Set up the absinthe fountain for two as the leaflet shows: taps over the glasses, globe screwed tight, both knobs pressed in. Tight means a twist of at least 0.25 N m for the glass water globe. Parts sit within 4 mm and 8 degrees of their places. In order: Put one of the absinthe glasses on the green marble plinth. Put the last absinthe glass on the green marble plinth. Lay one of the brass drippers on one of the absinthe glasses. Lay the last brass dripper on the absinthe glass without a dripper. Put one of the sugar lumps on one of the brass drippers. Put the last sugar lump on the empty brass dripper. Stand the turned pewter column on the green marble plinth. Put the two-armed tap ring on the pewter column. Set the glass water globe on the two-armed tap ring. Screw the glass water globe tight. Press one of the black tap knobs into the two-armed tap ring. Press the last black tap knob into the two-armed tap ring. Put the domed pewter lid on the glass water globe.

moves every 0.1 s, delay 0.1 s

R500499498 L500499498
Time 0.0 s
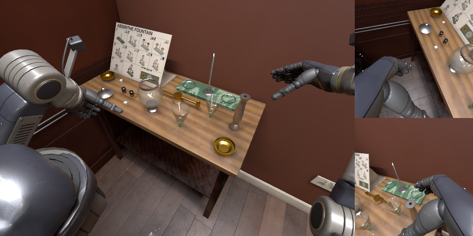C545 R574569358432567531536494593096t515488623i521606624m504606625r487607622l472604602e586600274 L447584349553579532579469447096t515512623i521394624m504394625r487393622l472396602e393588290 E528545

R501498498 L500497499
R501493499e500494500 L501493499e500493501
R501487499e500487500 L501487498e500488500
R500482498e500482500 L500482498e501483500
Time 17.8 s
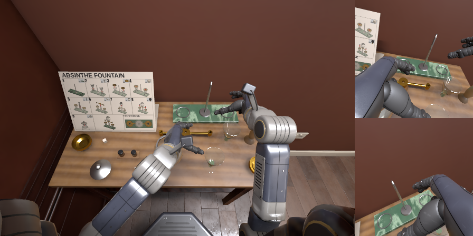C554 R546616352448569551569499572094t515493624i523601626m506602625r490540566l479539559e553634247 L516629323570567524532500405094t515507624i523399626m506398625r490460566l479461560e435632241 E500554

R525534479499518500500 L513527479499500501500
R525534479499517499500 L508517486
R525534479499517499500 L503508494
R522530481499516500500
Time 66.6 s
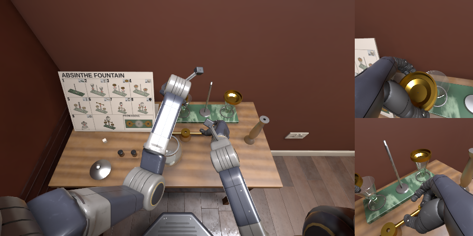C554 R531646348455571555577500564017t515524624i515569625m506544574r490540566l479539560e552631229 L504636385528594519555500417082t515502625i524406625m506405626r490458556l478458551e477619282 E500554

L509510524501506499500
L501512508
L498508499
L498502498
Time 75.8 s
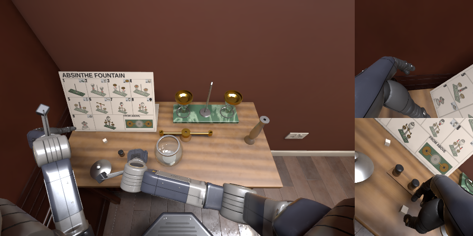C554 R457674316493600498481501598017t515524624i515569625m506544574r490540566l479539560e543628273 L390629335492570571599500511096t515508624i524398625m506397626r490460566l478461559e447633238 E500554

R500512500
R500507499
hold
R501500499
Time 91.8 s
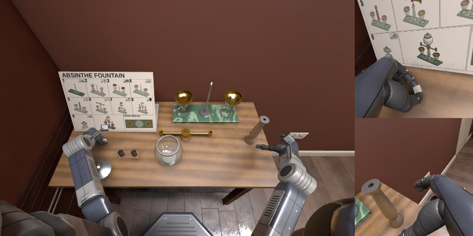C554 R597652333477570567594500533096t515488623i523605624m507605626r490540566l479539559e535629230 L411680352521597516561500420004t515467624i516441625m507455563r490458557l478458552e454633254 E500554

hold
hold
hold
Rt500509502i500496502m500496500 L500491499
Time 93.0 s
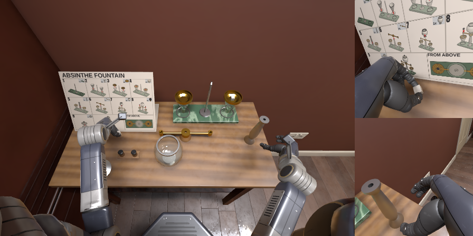C554 R597652333477570567595500533063t515510625i523587626m506587625r490540566l479539559e535629230 L436659351521597514556500417004t515467624i516441625m507455563r490458556l478458551e452634248 E500554

Rt500505500i500495500m500494499r500500498l500501499 L549478509500506499500
Rt500500499i500501500m500499500r501500500l500501500 L548479514500507500500
Rt500505500i500498500m500498500 L547480518500508500500
Rt500497500i500499500m500501500r500500501 L546483521499509500500e530492528
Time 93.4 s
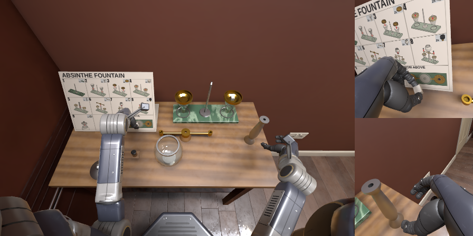C554 R597652333477570567595500533056t515512624i523584626m506583625r490540565l478539559e535629230 L457650356522597513548500412004t515467624i516441625m507455563r490458556l478458551e456633253 E500554

Ri500499500 L545484525500511500500
Rt500497500 L544486529500511499500
L542487531500511499500
L540488533501512500500
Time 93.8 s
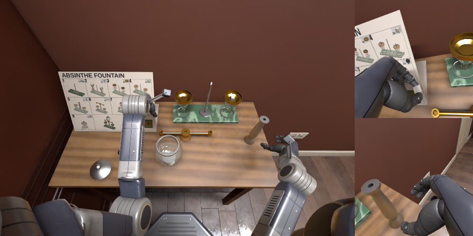C554 R597652333477570567595500533058t515511624i523583626m506583625r490540566l478540559e534629230 L478643368525597508533499406004t515467624i516441625m507455563r490458556l478458551e469628267 E500554

L540489534501513500500
L539490534500512500500
L539490534501512499500
L538493533501512499500
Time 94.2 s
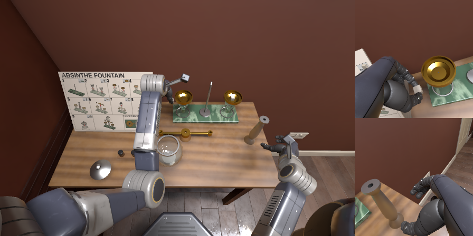C554 R597652333477570567595500533058t515510624i523583626m506583625r490540566l478540559e534629229 L496639383525597503515499401004t515467624i516441625m507455563r490458556l478458551e478619281 E500554

L533497529501510500500
L519505517501506500500
L506511505
L500509499
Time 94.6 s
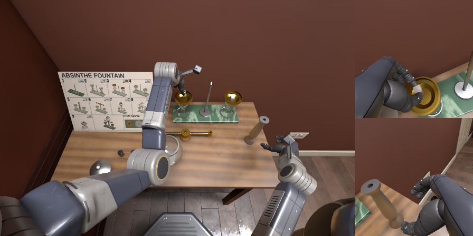C554 R597652333477570567595500533058t515510624i523583626m506583625r490540566l478540559e534629229 L508639393525597500502499400004t515467624i516441625m507455563r490458556l478458551e481609292 E500554

hold
hold
hold
L499503499t502489497i501509498r500499499l500500499
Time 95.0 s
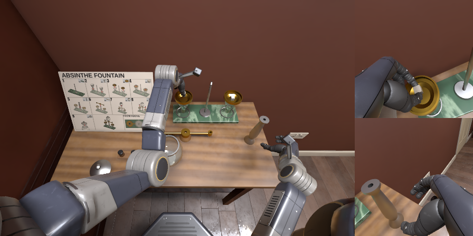C554 R597652333477570567595500533058t515510624i523583626m506583625r490540566l478540559e534629229 L508641394526597500502500400004t515467624i516441625m507455563r490458556l478458551e481610292 E500554

L498506499
L498509499500500499500
L498510498t501491497i502511496
L498510498
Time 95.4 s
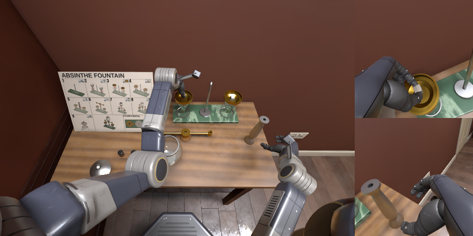C554 R597652333477570567594500533058t515510624i523583626m506583625r490540566l478540559e534629229 L508644393526596500502499400004t516467624i516440626m507455563r490457555l478458551e480610292 E500554

L499509499
L499507499
L499504499
hold
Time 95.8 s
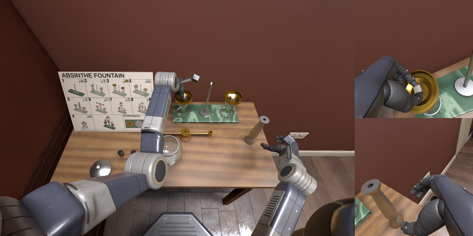C554 R597652333477570567594500533058t515510624i523583626m506583625r490540566l478540559e534629229 L508648393526596500502500400004t516467624i516441625m507455563r490457555l478458551e479611291 E500554

hold
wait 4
Lt501489497i501509497
hold
hold
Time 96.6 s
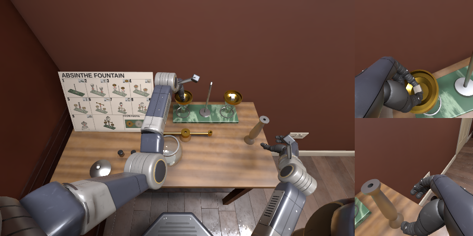C554 R597652333477570567594500533058t515510624i523583626m506583625r490540566l478540559e534629229 L508648393526596500502500400004t516468624i516441625m507455563r490457555l478458551e479612291 E500554

Lt501495499i501505499
Lt500501500i500501500
Lt500502500i500499500
Lt500503500i500498500
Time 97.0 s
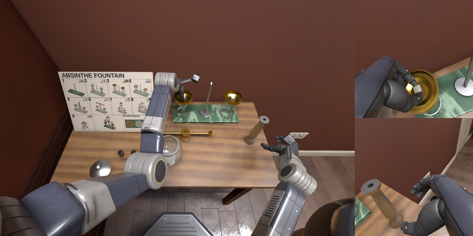C554 R597652333477570567594500533058t515510624i523583626m506583625r490540566l478540559e534629229 L508648393526596500502500400005t516468624i516440626m507455563r490457555l478458551e479612291 E500554

Lt500503500i500497500
Lt500502500
Lt500501500i500497500m500501503r500501502l500501501
Lm500500504r500502506l501502505
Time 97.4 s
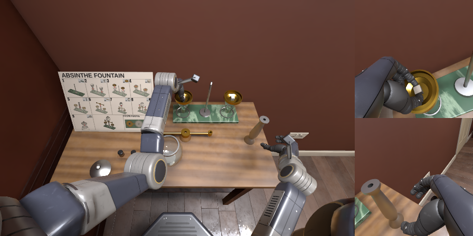C554 R597652333477570567594500533058t515510624i523583626m506583625r490540566l478540559e534629229 L508648393526596500502500400010t515472624i516438626m507455563r490457555l478458551e479611291 E500554

Li499498500m500502506r500501504l501501504
Lm499500507r500501507l500500504
Ll500501504
Lm500499504r500501505l501501504
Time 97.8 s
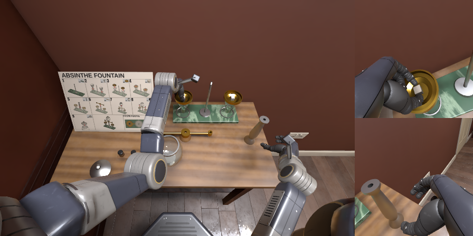C554 R597652333477570567594500533058t515510624i523583626m506583625r490540566l478540559e534629229 L508648393526596500502500400010t515472624i515435626m507457570r490459561l478460555e479612291 E500554

Lr500500502
R498501502 L498495499m500500502r500500501
R496504507 L496489499l500500501
R494507514501500500500 L492481496501499500500t500508500i500492500e504499499
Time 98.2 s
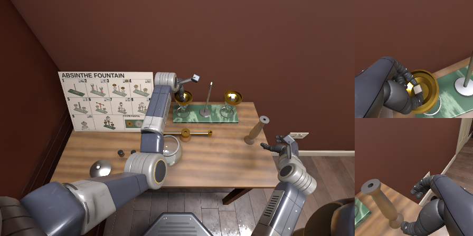C554 R597653333477570567595500533058t515510624i523583626m506583625r490540566l478540559e534629229 L507647393526596500502500400011t515472624i515435626m507456574r490460566l479461559e479611291 E500554

R492511521 L487474492501497499500t500510500i500490500e505501495
R491512524 L482478482502493498500
R492511521 L476491470503488497500
R493509516 L473501462504485496500
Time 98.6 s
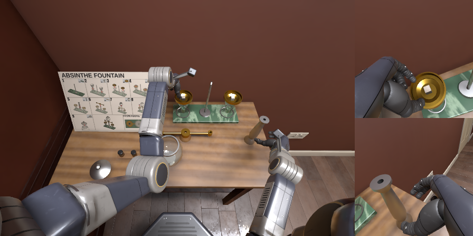C554 R594657342477570568594500533058t515510624i523583626m506583625r490540566l478540559e538631232 L502638390528596504508502400024t515480624i515426626m506456574r490460566l478461559e480614287 E500554

R493508514 L472504460504483496500
R494506512 L472505460504483495500
R496505508500500501500 L473505461504484495500
R498502504t500508500i500492500m500492500 L473506462504484496500
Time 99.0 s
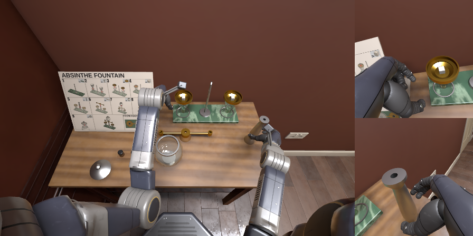C554 R591661349477570568594500533058t515510624i523583626m506583625r490540566l478540559e542632236 L490639374532593518532507406026t515482624i515425626m506456574r490460566l478461560e473626269 E500554

R499500501500500500500t500512500i500488500m500488500 L473507462504483496500
Rt500512500i500488500m500488500 L472507463504483495500
Rt500510500i500487500m500488500 L473508465504483495500
Rt500510500i500487500m500488500 L473510468503483496500
